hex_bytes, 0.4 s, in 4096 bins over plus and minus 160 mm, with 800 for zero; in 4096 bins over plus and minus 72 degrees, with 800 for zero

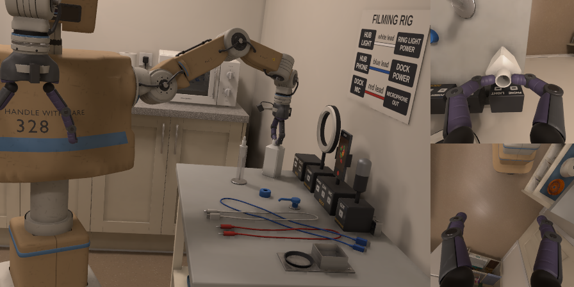R -299 237 784, 0 100 0, 85 0 52, 126, tips 0 -74 146, 0 74 147. L 263 410 1599, 0 100 0, -13 0 99, 24, tips 0 22 130, 0 -18 131. Base. Camera 533, 3 26 96, 99 -11 0

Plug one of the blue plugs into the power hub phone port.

8017FB80080080080000080080080080080080093D84D7E9800800800D5180080B8108007EC806800800800
